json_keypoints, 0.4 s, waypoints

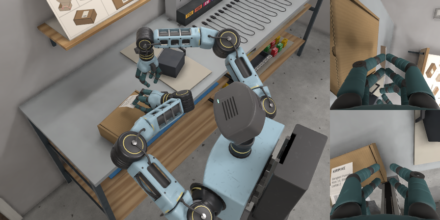R 542 -199 165, 0 0 -100, -37 -93 0, 20, tips 18 -18 131, 19 18 131, -19 18 131, -19 -18 131. L 505 -71 174, 89 12 -43, 43 6 90, 0, tips 19 8 130, 19 -5 130, -19 -6 130, -19 7 130. Base. Camera -54 530 1122, 36 -51 -78, -84 -55 -3
{"right": {"points": [541.8, -198.6, 284.9, 549.1, -180.2, 164.9, 534.2, -217.1, 164.9], "thumb": [18.5, -18.1, 131.0], "index": [18.6, 17.8, 131.2], "middle": [-18.6, 18.0, 131.3], "ring": [-18.6, -17.8, 131.2]}, "left": {"points": [397.9, -85.5, 225.8, 509.3, -70.3, 182.8, 500.7, -71.6, 164.8], "thumb": [18.6, 7.9, 130.3], "index": [18.6, -5.0, 130.1], "middle": [-18.6, -6.4, 130.4], "ring": [-18.6, 6.7, 130.4]}, "base": [0.0, 0.0, 0.000]}

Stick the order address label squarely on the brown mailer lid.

{"right": {"points": [543.4, -200.4, 283.8, 550.5, -181.9, 163.8, 535.7, -218.5, 163.8], "thumb": [18.5, -18.3, 131.7], "index": [18.6, 18.0, 131.4], "middle": [-18.6, 18.3, 131.3], "ring": [-18.6, -18.2, 131.3]}, "left": {"points": [399.4, -87.2, 225.0, 510.7, -71.9, 181.9, 502.1, -73.1, 163.9], "thumb": [18.6, 5.8, 129.3], "index": [18.6, -0.1, 128.1], "middle": [-18.6, -0.6, 127.6], "ring": [-18.6, 2.4, 128.5]}, "base": [0.3, -0.2, -0.001]}
